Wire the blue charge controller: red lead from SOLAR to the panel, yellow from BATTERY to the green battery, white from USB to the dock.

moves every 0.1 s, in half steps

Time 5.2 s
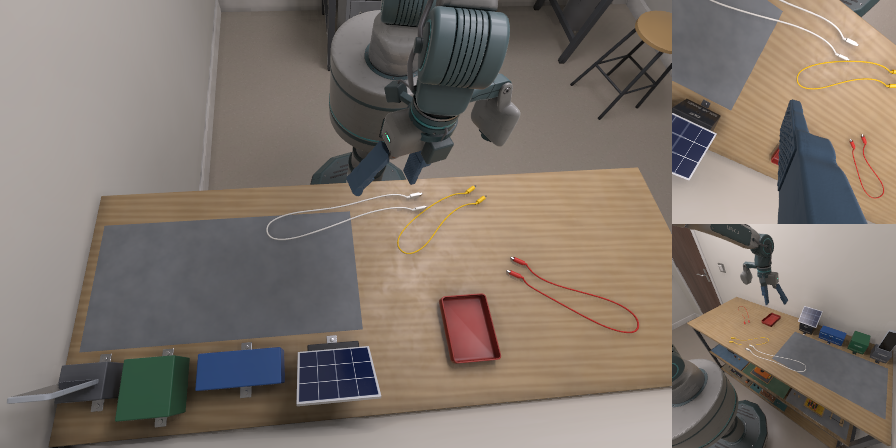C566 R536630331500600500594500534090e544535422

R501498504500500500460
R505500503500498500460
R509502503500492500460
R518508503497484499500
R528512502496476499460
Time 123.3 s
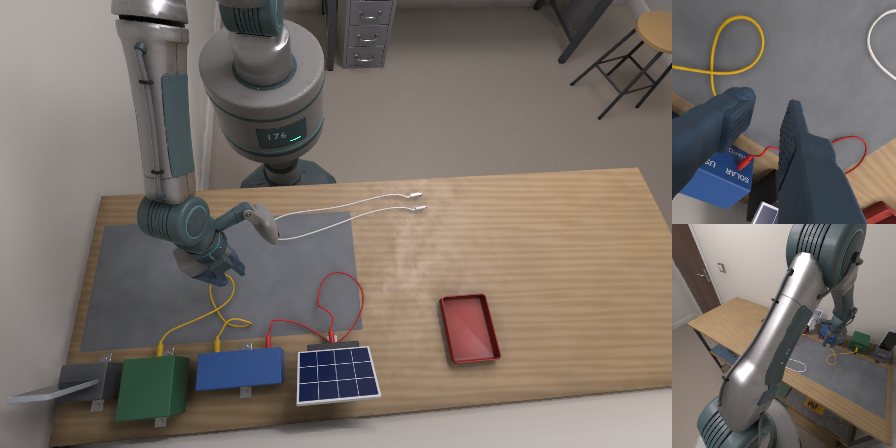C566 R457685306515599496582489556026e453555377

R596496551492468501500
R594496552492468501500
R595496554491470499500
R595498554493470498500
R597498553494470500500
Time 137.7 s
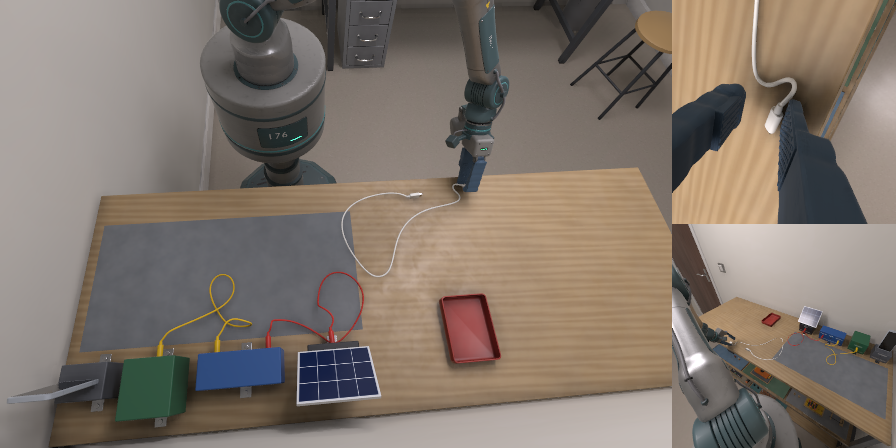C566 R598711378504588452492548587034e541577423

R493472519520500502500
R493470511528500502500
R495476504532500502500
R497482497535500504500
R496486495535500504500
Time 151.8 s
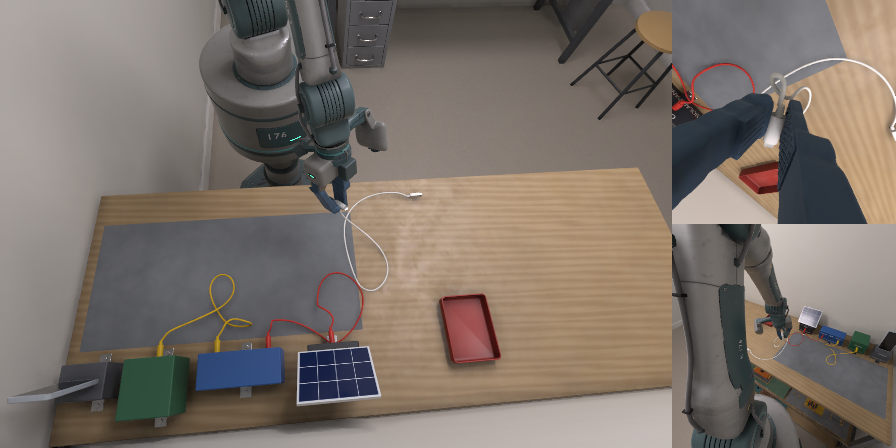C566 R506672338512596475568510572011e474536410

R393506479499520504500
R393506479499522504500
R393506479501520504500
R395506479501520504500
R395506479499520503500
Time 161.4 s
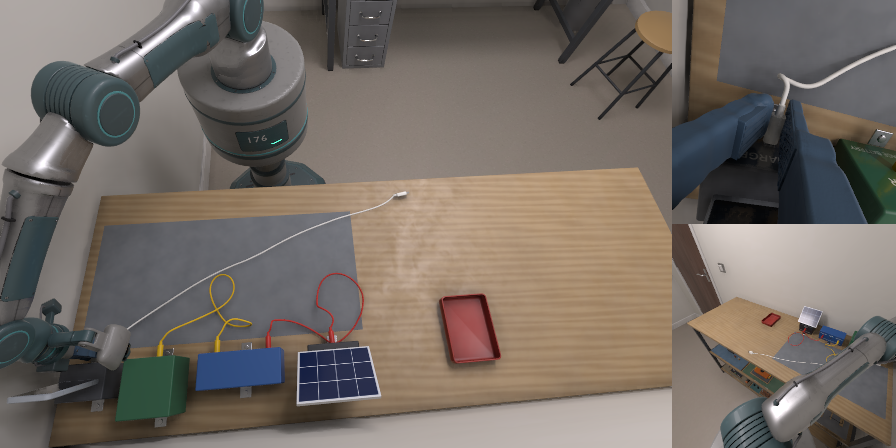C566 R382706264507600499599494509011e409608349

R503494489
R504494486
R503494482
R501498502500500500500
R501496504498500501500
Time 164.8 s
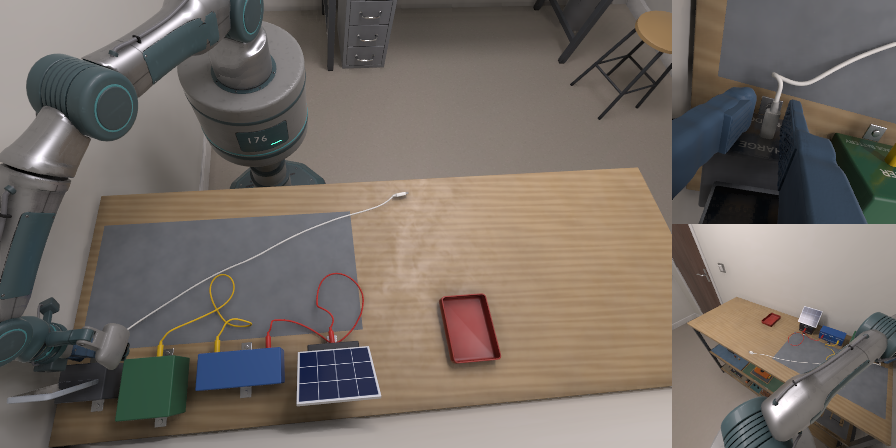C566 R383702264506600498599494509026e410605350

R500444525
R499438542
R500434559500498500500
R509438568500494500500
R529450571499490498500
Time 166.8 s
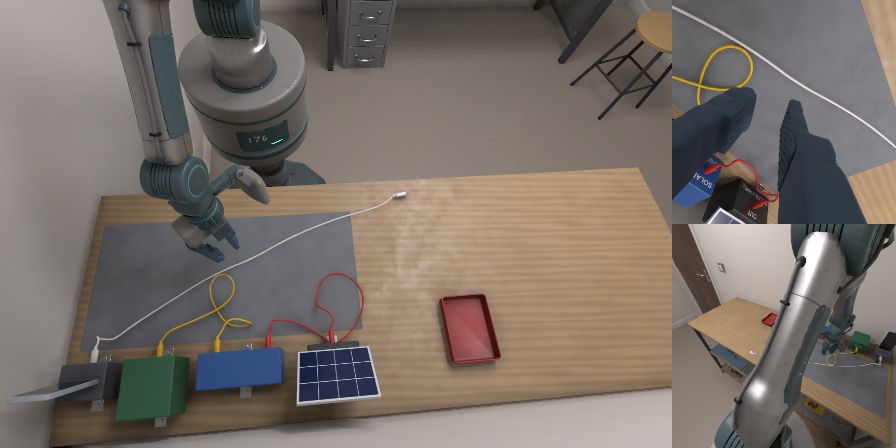C566 R452684320512599492568498573026e443547384

R595496554496472499500
R595496554496474499500
R595496554495474497500
R593498554495474497500
R593496554496472499500
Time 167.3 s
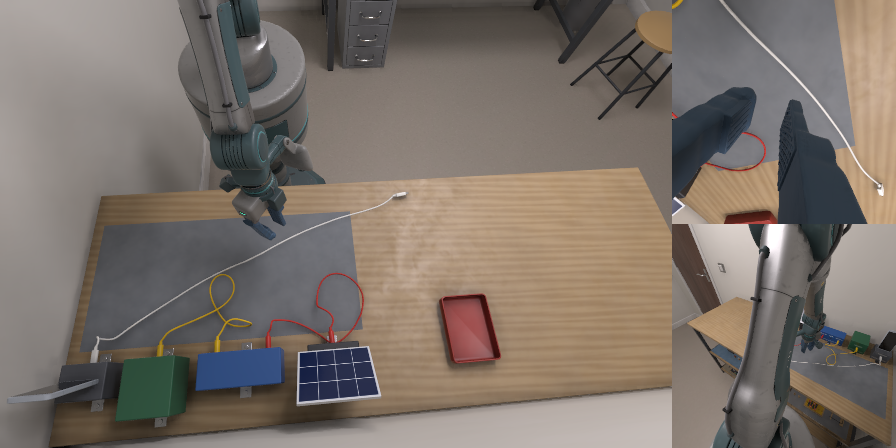C566 R477684334513599490548502588026e455542392

R595498554496472499500
R595498554495474497500
R594496552495474497500
R592496553496474499500
R592496553494474500500
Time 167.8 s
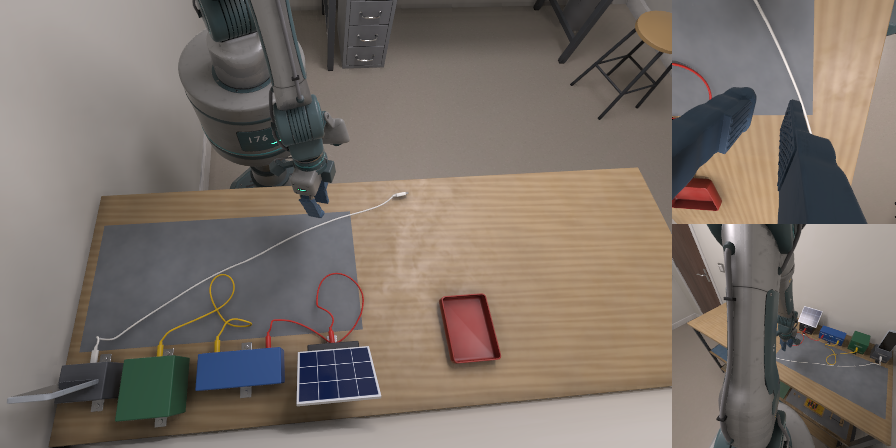C566 R501684348515598489526507596026e466540399

R594498552494474500500
R595496554496472499500
R594496552496472499500
R592496553495474497500
R592498553493474498500
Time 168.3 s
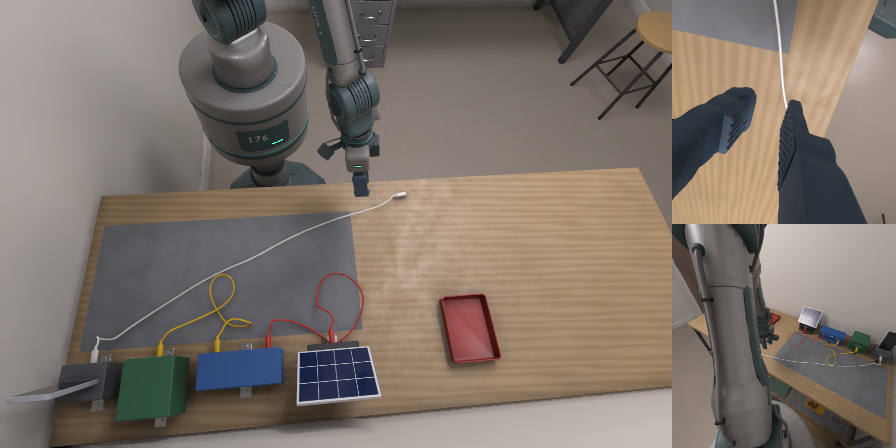C566 R526684361517598487502513599026e477541406

R592498553494474500500
R592498551494474502500
R584504547496476501500
R570518536501480504500
R550536524507486508500
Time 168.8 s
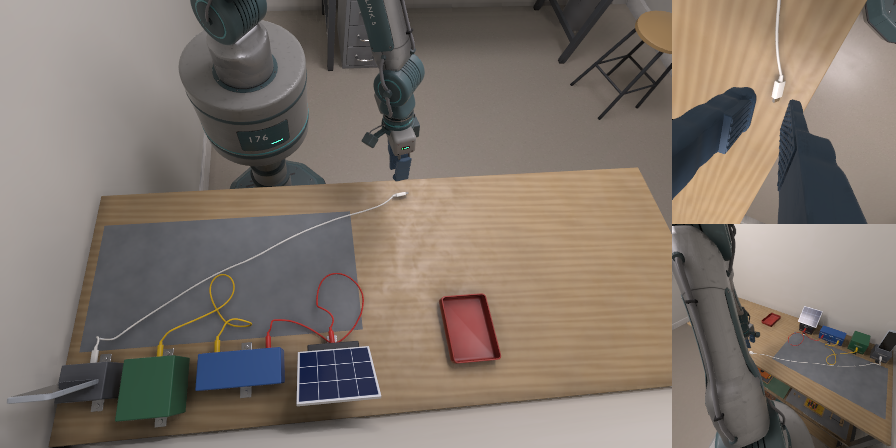C566 R547687373516598488480515597026e489544411

R530554509513492515500
R515564501516496518500
R506564498516498518500
R502554499513500515500
R500538500510500512500
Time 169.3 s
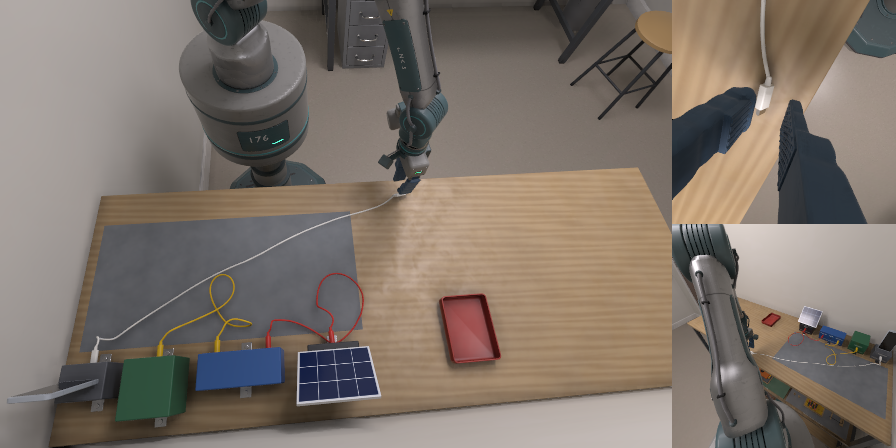C566 R551703373501600501477499597026e504558403

R500522500506500506500
R497508499
hold
R498496501
hold
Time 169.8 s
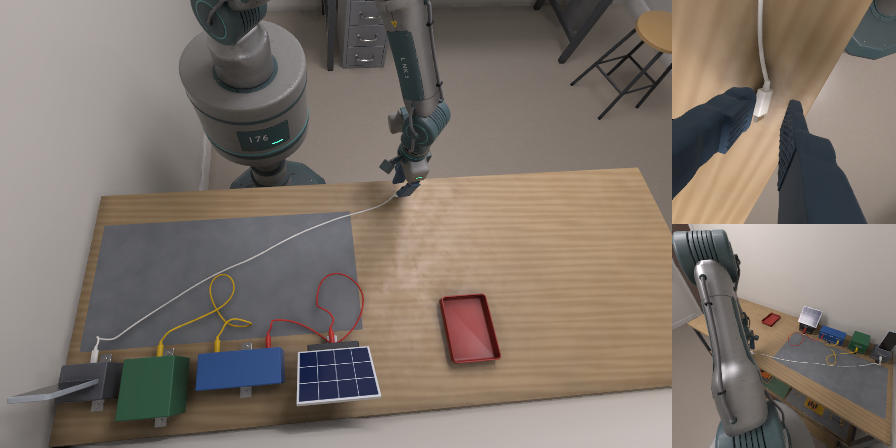C566 R551705373499600503477497597026e507561401

hold
hold
R496496499
R494496500
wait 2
R498498501
R498498501500500500487
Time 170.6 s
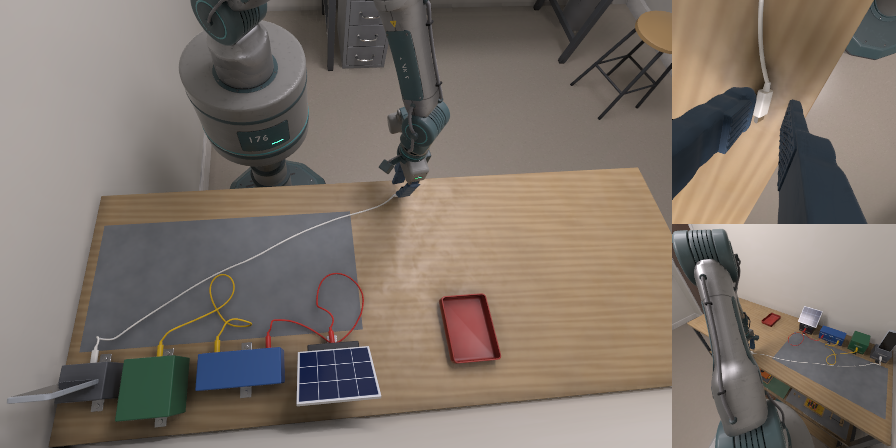C566 R550705373499600503477497597026e506561401

R495506497
R494516494
R496522493
R497520497
R498516501
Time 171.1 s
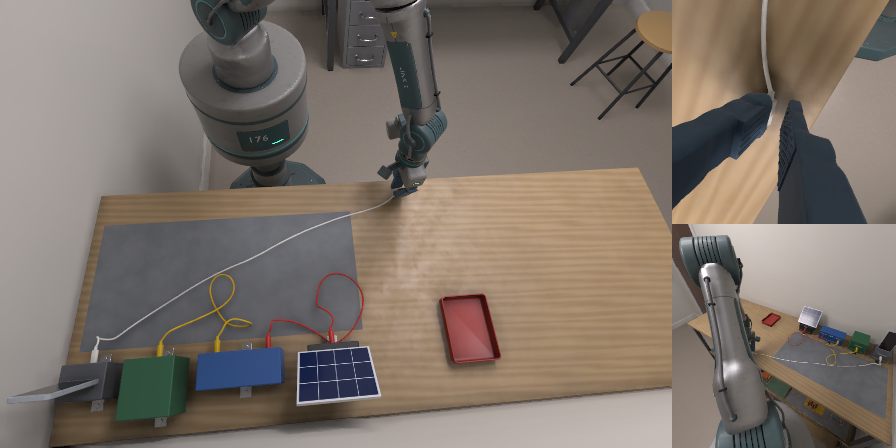C566 R550709372499600503477497597013e508564398

R498510501
R498508501
R496506501
R497506499503500501500
R499508496504500501500
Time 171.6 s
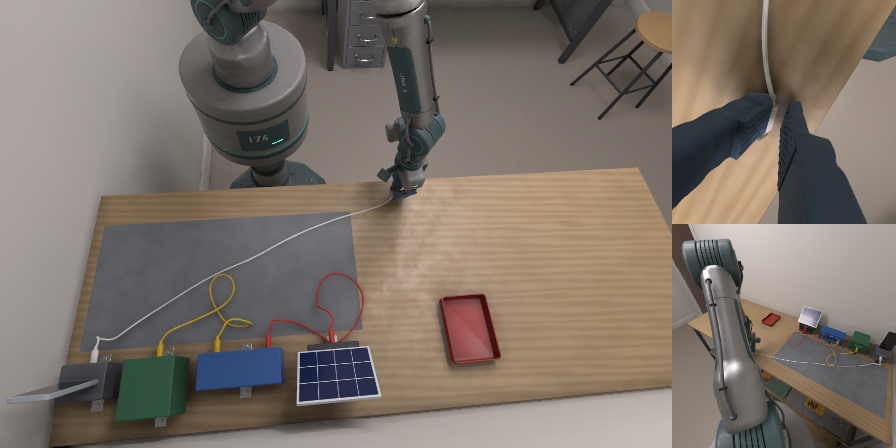C566 R550711371499600503477497597012e509565397

R498510494507500502500
R498510494
R498508494509500503500
R498504492516500503500
R499504490518500505500
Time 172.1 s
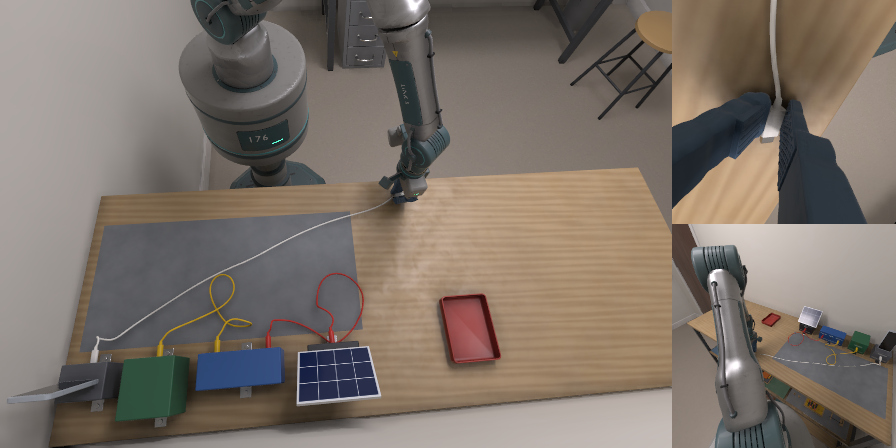C566 R550713369497599511477488597014e510569393

R501504489518500503500
R500502494513500502500
hold
hold
R498498501
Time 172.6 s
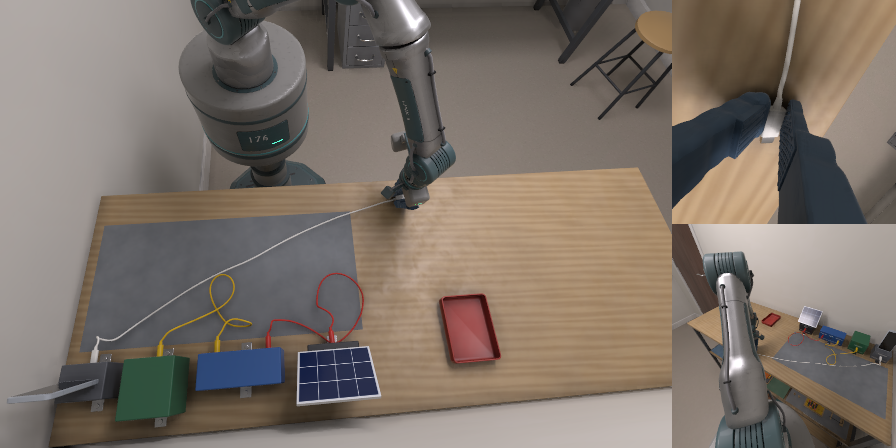C566 R551713368495598521477479595014e510573389

R497496503497502499500
R491492511493504498500
R484490524489506499500
R481492533485510499500
R479496538482512497500
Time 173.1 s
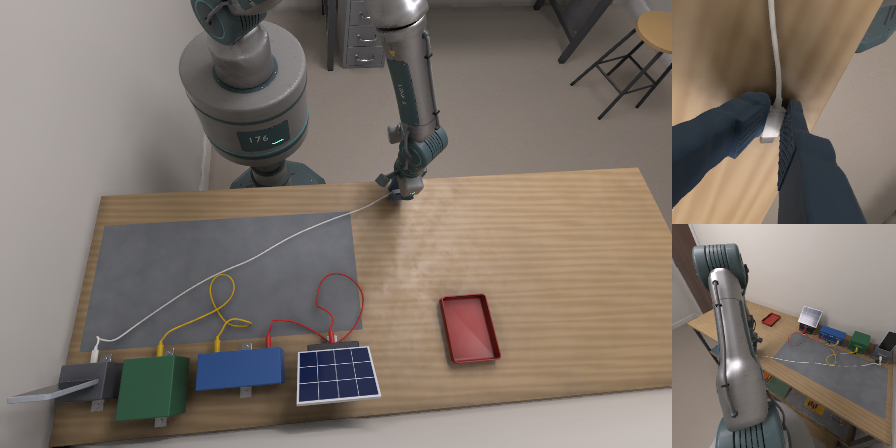C566 R548712373497599512483488598014e509568394

R477498539480512496500
R479498538480512498500
R481502533485510499500
R486504523489508497500
R492506513
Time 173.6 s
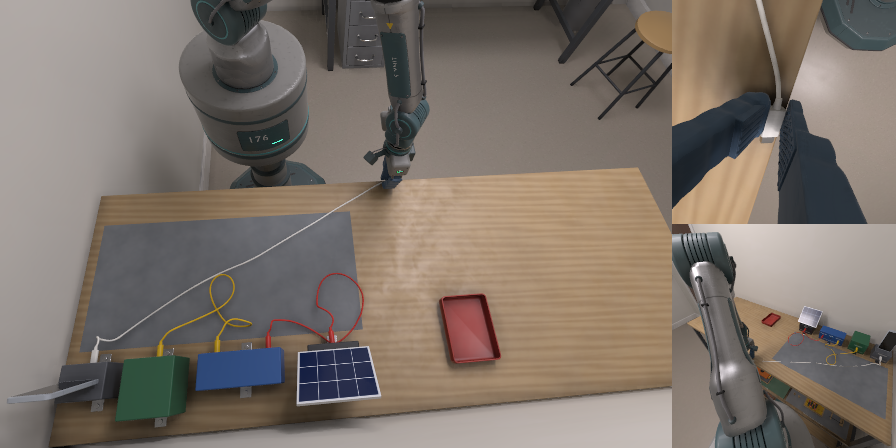C566 R544713381500600498491502600014e509562402

R495506506
hold
hold
R497504503500500500503
R497506505
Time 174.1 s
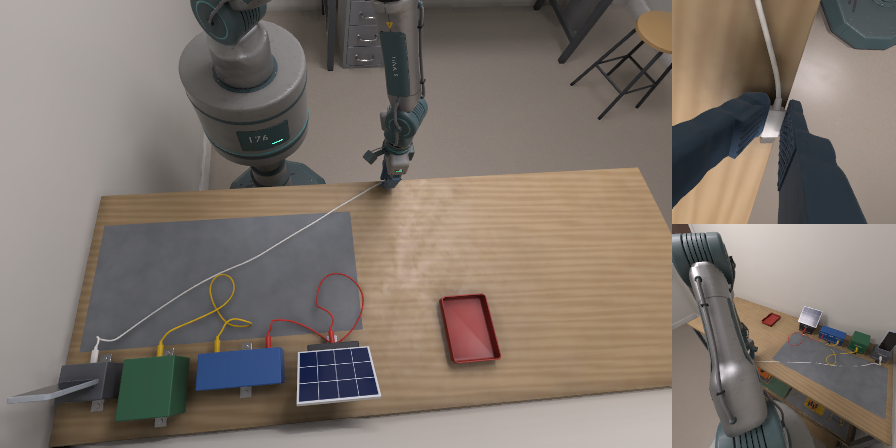C566 R544713381500600498492503600017e509562403

hold
R496502501501500502497
R496500501
R498502501
R498504501502500499492
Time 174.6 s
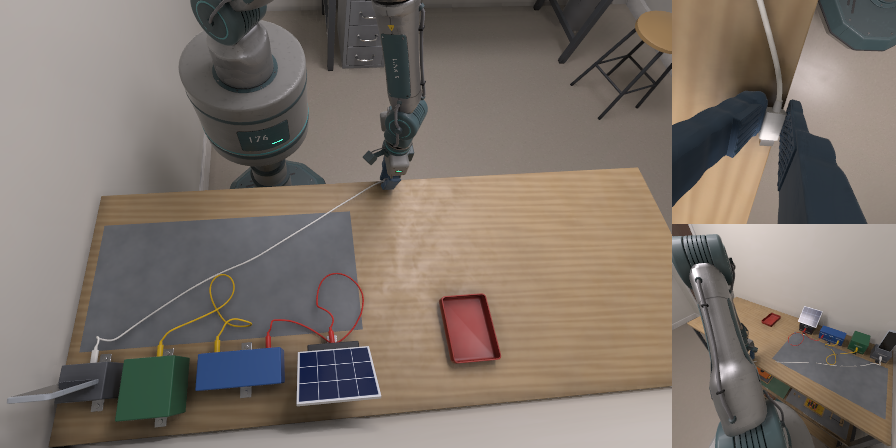C566 R544714381500600498492502600016e510563403

R498508501502500499492
R497510503500500500500
R497512503498500501510
hold
hold
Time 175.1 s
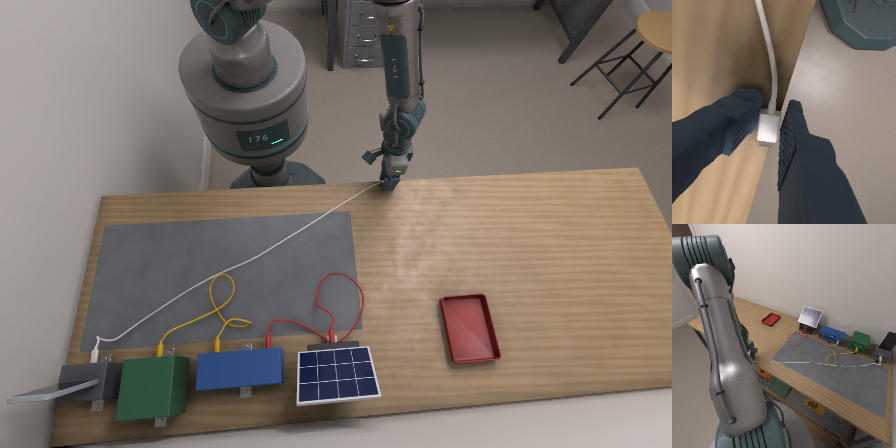C566 R544715382500600497492503600021e510563403

R499510498502500499495
hold
R499510496
hold
hold
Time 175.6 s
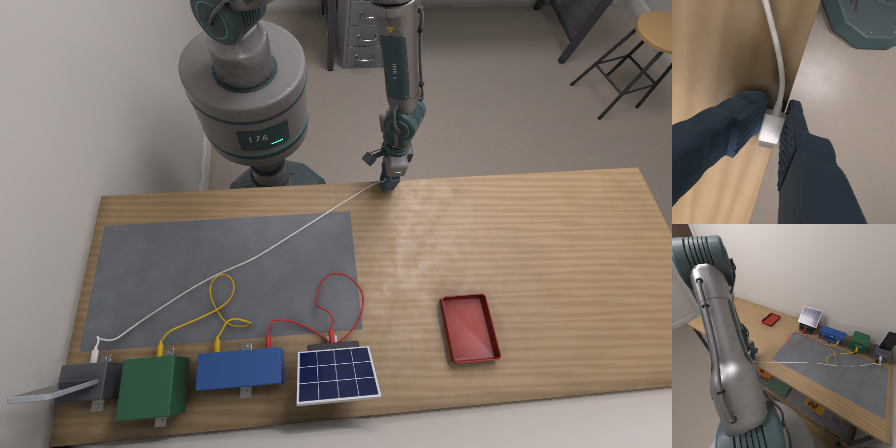C566 R544715381501600497492503600017e510564402

R497506505503500501492
R497504505503500501492
R497504505503500501492
hold
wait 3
R497500505
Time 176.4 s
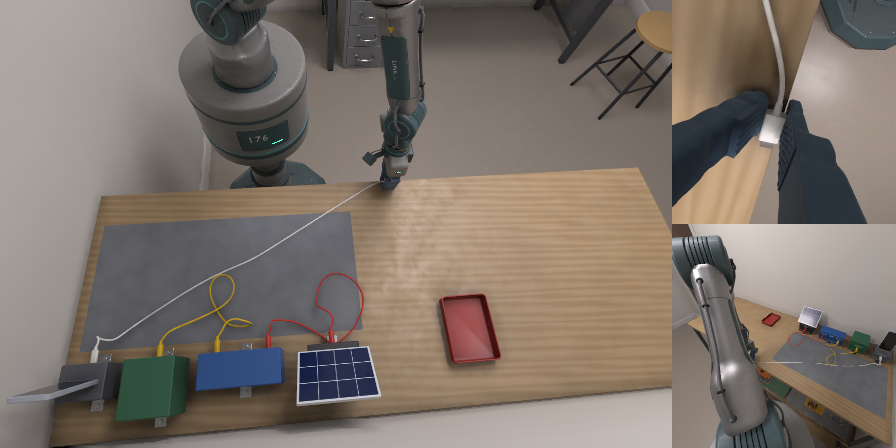C566 R544715381500600497492503600016e510564402

R497494503
R497484503
R496472501
R493460498
R489452491499504498500
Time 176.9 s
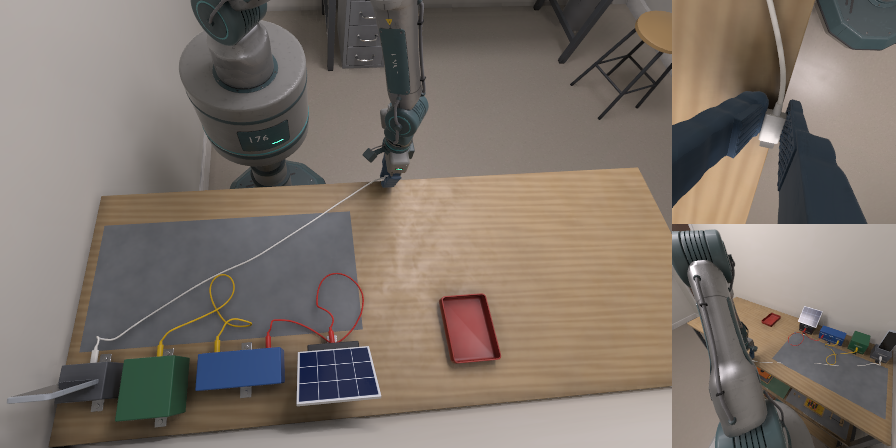C566 R543712381500600498492502600016e508560404

R476448476497510499500
R461448462495516497500
R445452446492524496500
R435456435492530496500
R430458430492532496500
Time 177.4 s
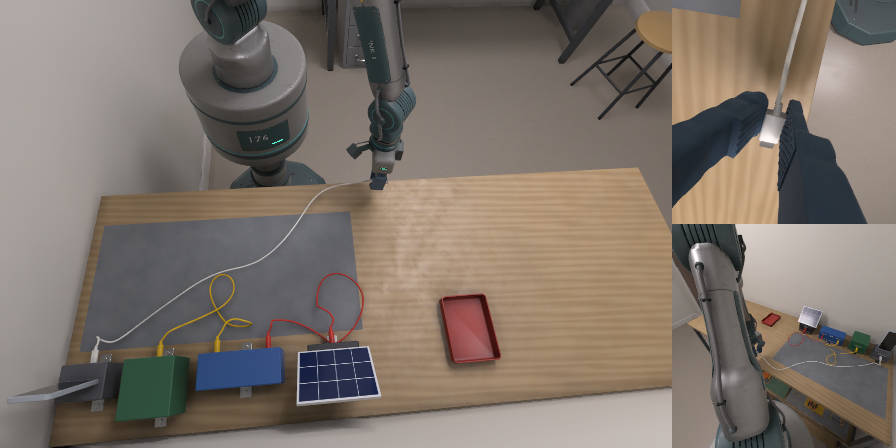C566 R533698370503600494509506599016e494551403

R430456430492532494500
R428456431492532494500
R427456429492532494500
R429458428492532494500
R429458428491532492500
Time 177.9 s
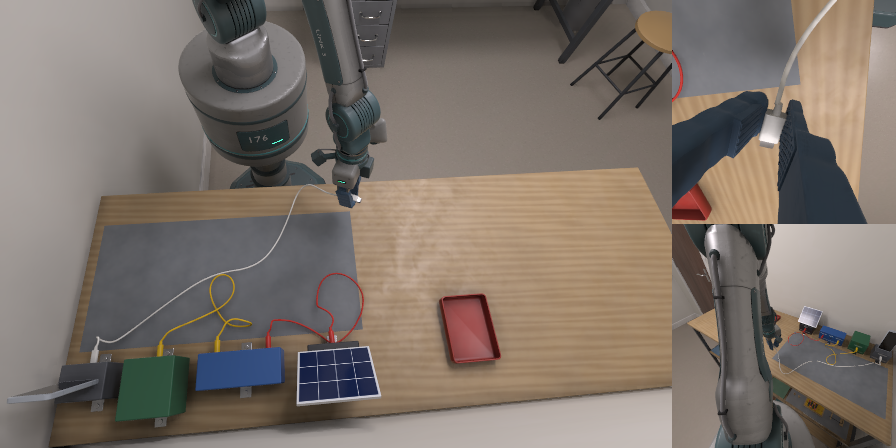C566 R515687351506599487538510592016e478544400

R429458428491532492500
R429458428491532492500
R429464428493532492500
R429470428496532493500
R431486428496534493500
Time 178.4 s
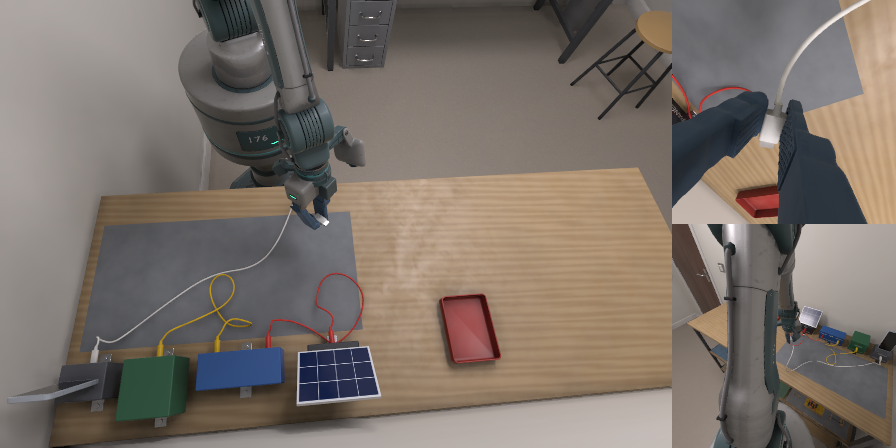C566 R498679334509597480561510578016e465541399

R433500429496536495500
R436512430496538495500
R436516430497538497500
R436520432498538494500
R436520432498538494500
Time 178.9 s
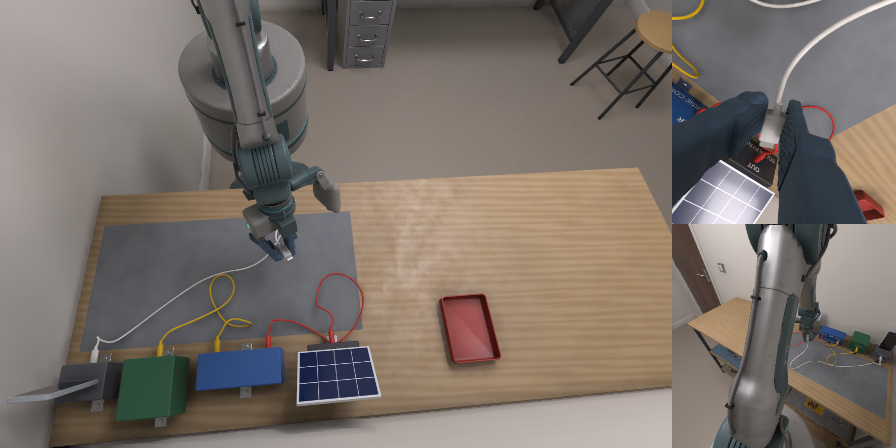C566 R480681313507597475586507551016e459546388

R436520430496538495500
R436518430496536495500
R438520431498536494500
R441522433498534494500
R452526435503530495500
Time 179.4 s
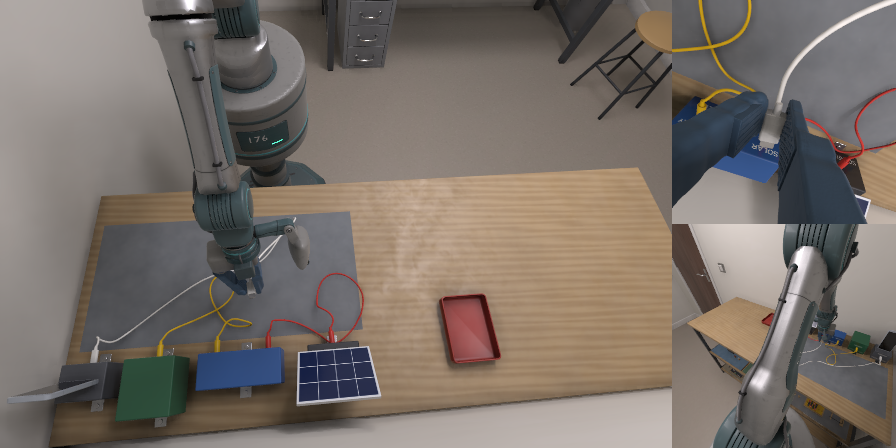C566 R463687294504596473598501520016e453554375

R464530438508522498500
R480538443516514497500
R494544449520506498500
R501544458518502498500
R502542468515500500500
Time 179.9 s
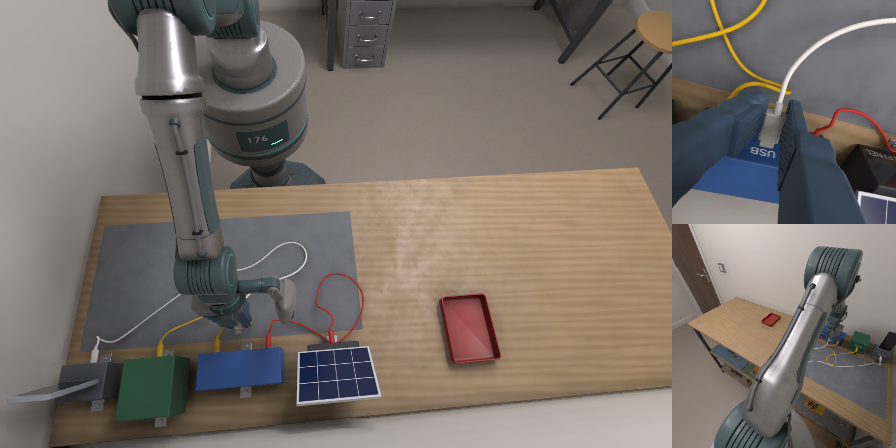C566 R459698279504599487600497508016e451571360

R502538480508500499500
R503532491
R503522497500500500500
R502512499
R500504500
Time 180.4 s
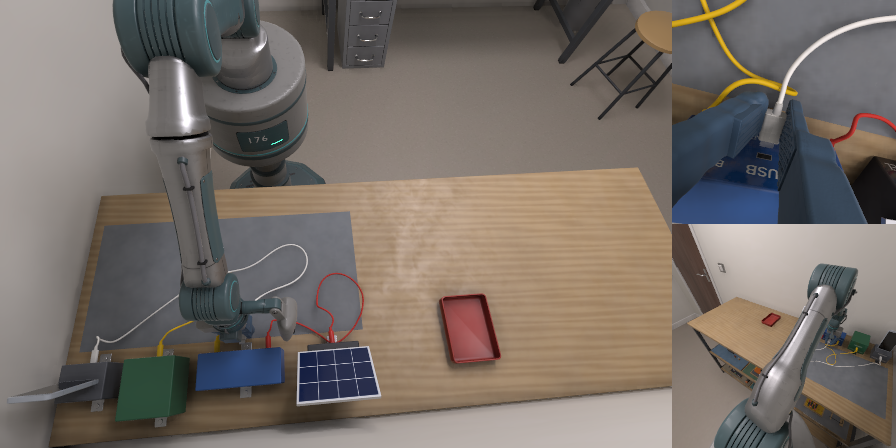C566 R459706276504600491600497508016e451579354

hold
hold
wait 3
R504496505
hold
hold
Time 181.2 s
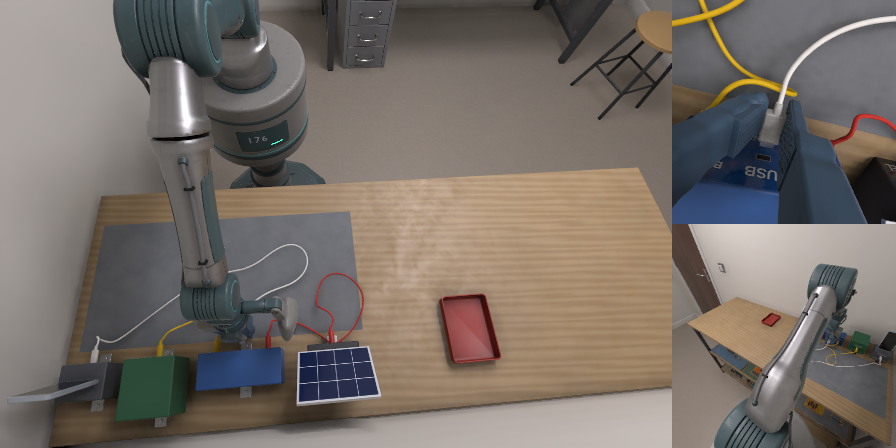C566 R459706276504600491600497508016e451579354

hold
hold
R502498499
R503498495
R502498493
R503498495
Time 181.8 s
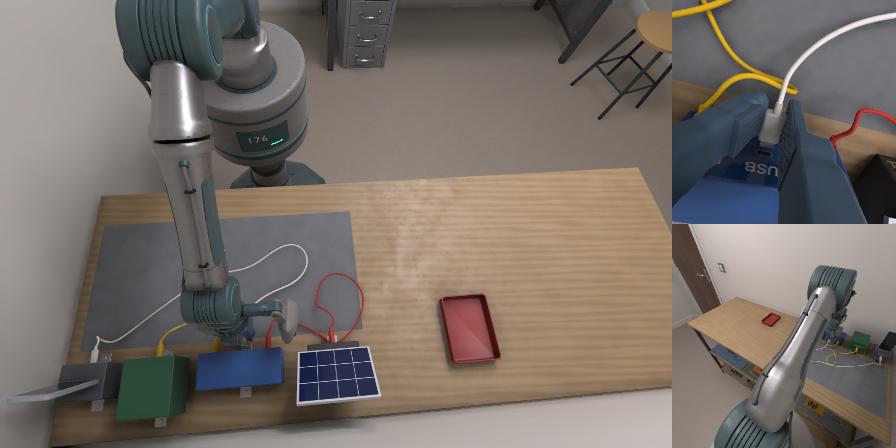C566 R459706274504600491600497508016e451580354

R503498495
R502496493
R501496491
R501498491
R501498491
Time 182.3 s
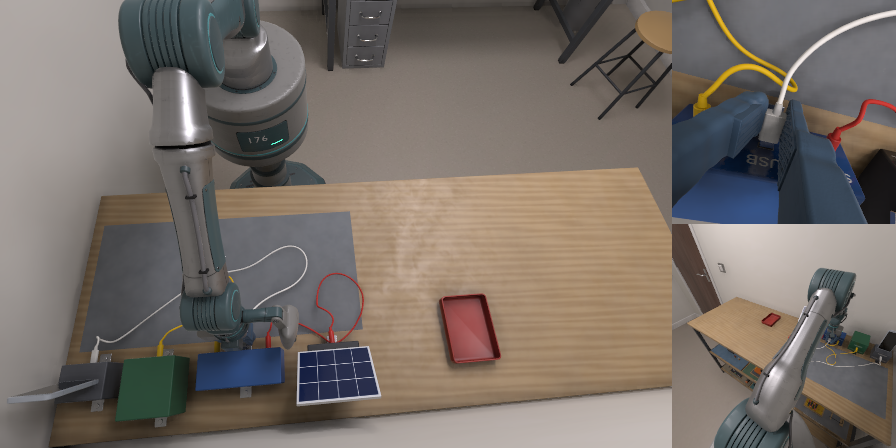C566 R460706272504600491600497508016e451582352

R503496489
R503496489
R501496485497498499500
R503496482
R502496480
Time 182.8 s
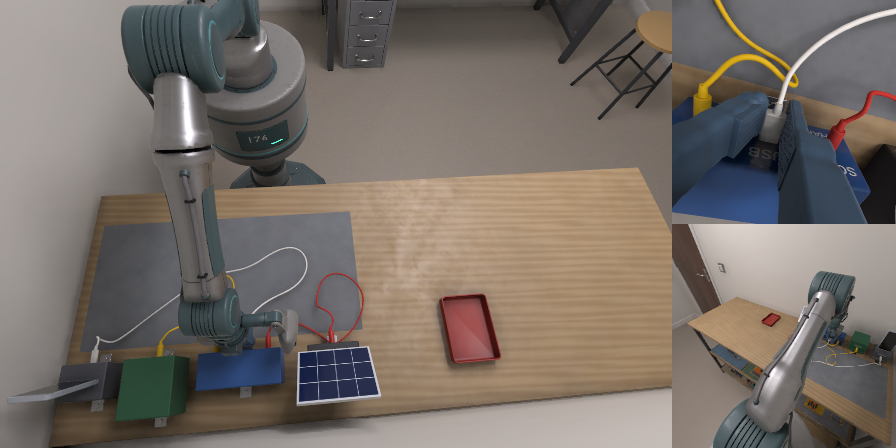C566 R460706270505600492600496508016e451584351

R503496482498500501500
R501498502
hold
R501496502
hold
hold
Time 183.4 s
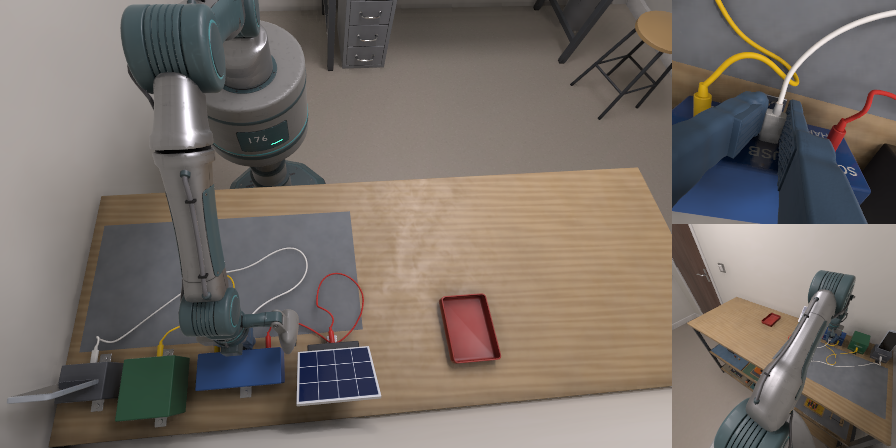C566 R460706270504600491600496508016e451584351

hold
R501496497
R501496496
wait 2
R502496499
R501496504
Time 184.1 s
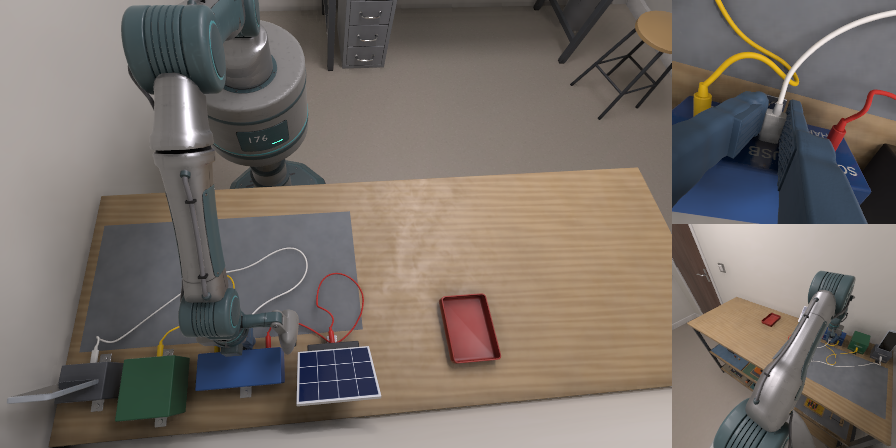C566 R460706270504600491600496508016e451584351

hold
hold
hold
hold
hold
R502494506
hold
hold
R501496504
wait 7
R501496502500500500511
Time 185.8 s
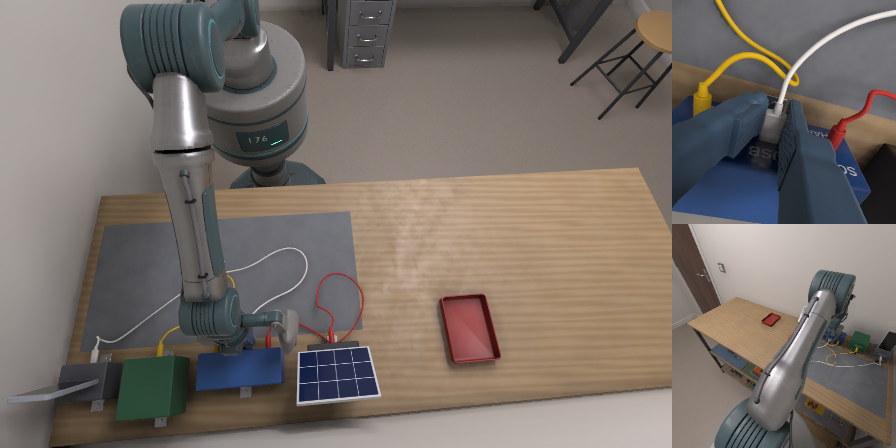C566 R460706270504599491600496508016e451584352

hold
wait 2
R501498502
hold
R501498504
R502496506
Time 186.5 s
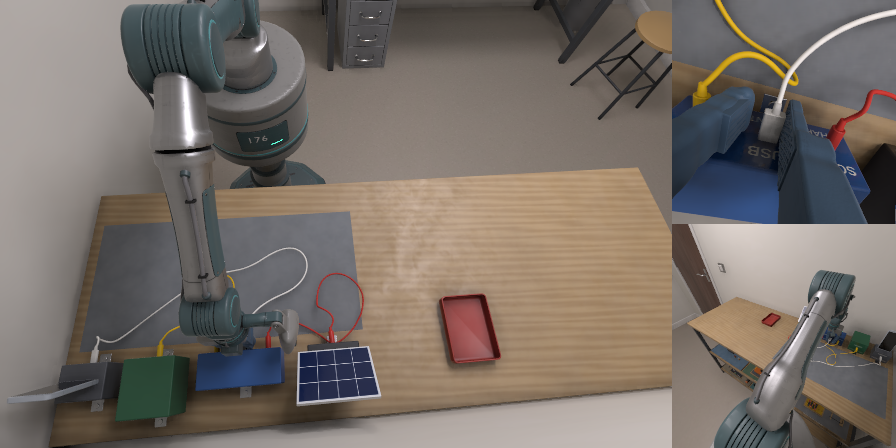C566 R460706270505599491600496509027e451584352

R502494506
R502490506
R504486505
R503474503
R504462505
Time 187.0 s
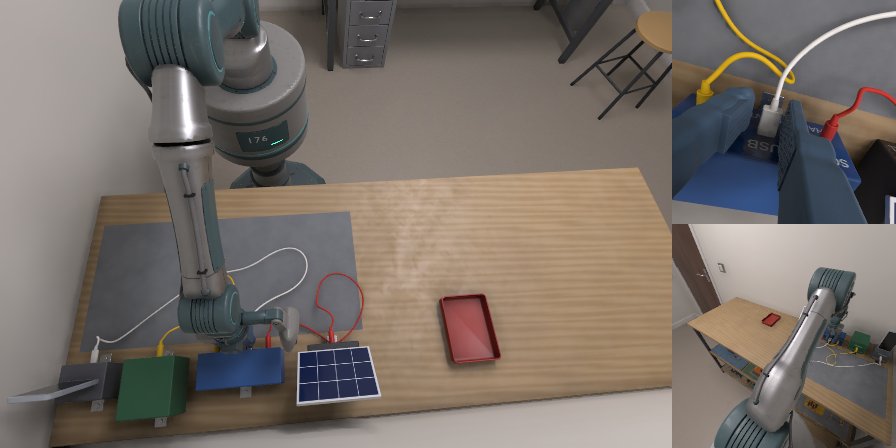C566 R460703270505599491600496508027e451582353

R500446513
R498436526
R494426542
R495424558498500501500
R494428573494500500500
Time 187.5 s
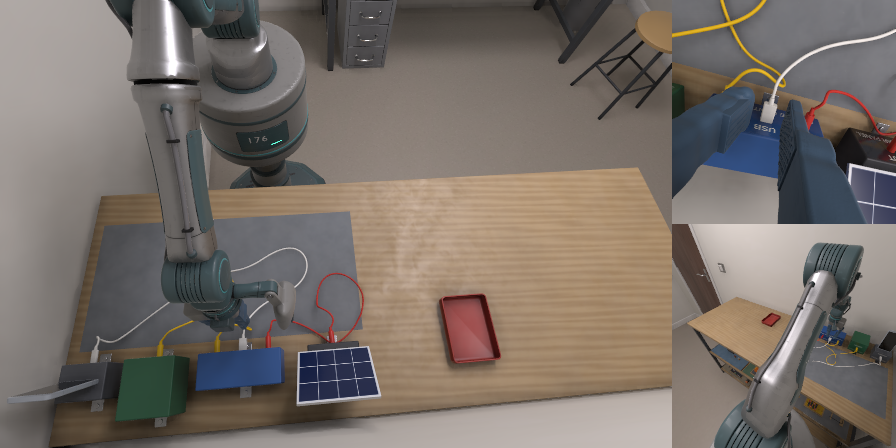C566 R459686280505599489600496509027e450567362

R493436584490500501500
R492446593484500501500
R494454599479500500500
R495462596477500501500
R495468583480500502500
